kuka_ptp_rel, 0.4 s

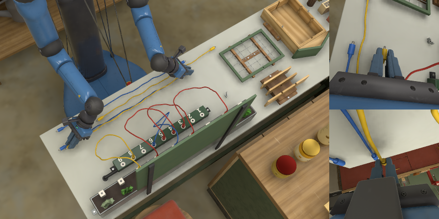R joints -4 -4 96 -44 -86 -85, 438 -348 48, 14 -69 -71, 99 6 14, 12. L joints -16 -6 99 -44 -92 -74, 422 280 49, 17 67 -72, 98 -4 20, 12. Torso joints 756. Base. Camera 997 -348 1620, -28 25 -93, 56 83 6

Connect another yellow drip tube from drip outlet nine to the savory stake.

R: PTP_REL {A1 3.29, A2 -10.30, A3 16.62, A4 8.26, A5 4.36, A6 -0.36}
R: GRIP(0.0)
L: PTP_REL {A1 -0.10, A2 -11.01, A3 15.76, A4 5.88, A5 8.85, A6 3.48}
L: GRIP(0.1)
